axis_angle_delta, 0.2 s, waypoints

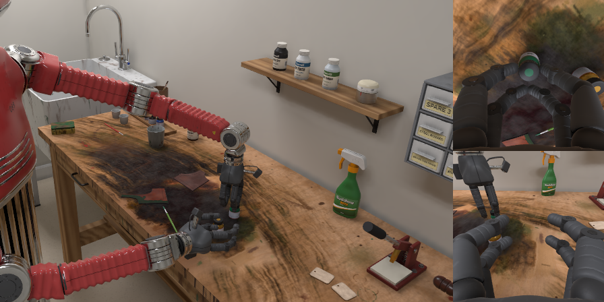R 644 77 105, 60 78 -17, 80 -61 0, 53, tips 18 -34 146, 18 35 147, -18 34 147, -18 -34 147. L 644 293 48, 0 -1 -100, -16 -99 1, 28, tips 18 22 147, 18 -22 146, -18 -7 146, -18 7 147. Camera 722 -995 874, -7 89 -45, 99 10 5

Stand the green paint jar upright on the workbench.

right position: 0.0 0.0 0.0; gripper: 5.3; thumb: 0.0 0.0 0.0; index: 0.0 0.0 0.0; middle: 0.0 0.0 0.0; ring: 0.0 0.0 0.0
left position: 0.0 0.0 0.0; gripper: 3.0; thumb: 0.0 0.0 0.0; index: 0.0 -0.1 0.0; middle: 0.0 0.0 0.0; ring: 0.0 0.0 0.0
